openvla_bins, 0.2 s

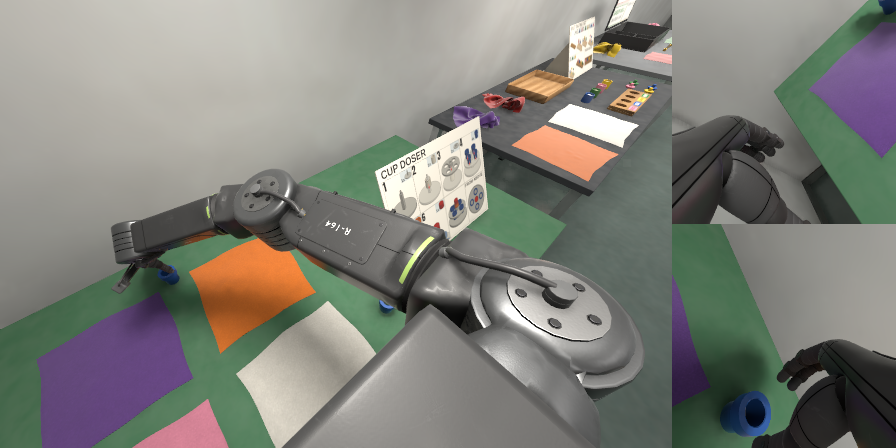R -433 100 642, 9 52 85, -89 -34 30, 53, tips 13 7 105, 20 72 105, 5 73 105, -9 34 55, -18 33 50. L -534 395 271, 0 67 74, 64 57 -51, 81, tips 13 10 103, 18 -89 104, 3 -90 105, -11 -90 102, -24 -88 86. Base. Head -40 48. Camera 1467, 0 -67 -74

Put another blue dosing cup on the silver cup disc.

128 135 134 128 128 128 170 128 126 128 128 128 128 128 128 128 128 127 128 128 128 128 128 128 128 128 128 128 255 128 128 128 128 128 128 128 128 128 128 128 128 128 128 128 128 128 128 128 128
